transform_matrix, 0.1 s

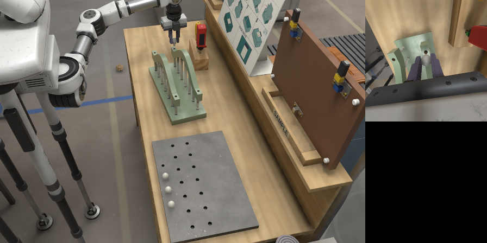R 707 408 184, 0 0 -100, 99 11 0, 21. Camera 448 -966 1079, 15 68 -72, 98 -21 0
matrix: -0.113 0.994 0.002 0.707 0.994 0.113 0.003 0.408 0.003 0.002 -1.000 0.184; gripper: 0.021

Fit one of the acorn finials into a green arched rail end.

matrix: -0.113 0.994 0.010 0.706 0.994 0.113 0.001 0.408 0.000 0.010 -1.000 0.172; gripper: 0.000
